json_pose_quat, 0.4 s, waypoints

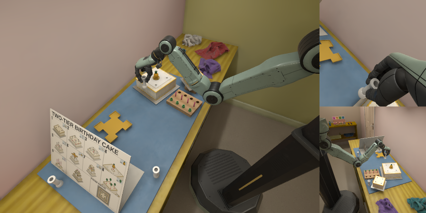R 541 492 208, 2 3 -100, 62 79 4, 9, tips 19 42 148, 32 69 150, 8 70 149, -13 52 68. Base. Camera -168 654 790, 62 -23 -75, -35 -94 -1
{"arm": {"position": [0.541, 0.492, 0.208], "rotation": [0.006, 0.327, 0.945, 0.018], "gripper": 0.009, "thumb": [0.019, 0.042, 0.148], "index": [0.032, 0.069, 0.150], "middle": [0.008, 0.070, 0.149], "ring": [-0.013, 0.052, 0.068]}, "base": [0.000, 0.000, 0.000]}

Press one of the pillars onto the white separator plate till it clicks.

{"arm": {"position": [0.636, 0.462, 0.200], "rotation": [0.010, 0.336, 0.942, 0.018], "gripper": 0.000, "thumb": [0.023, 0.070, 0.137], "index": [0.028, 0.052, 0.143], "middle": [0.008, 0.059, 0.144]}}
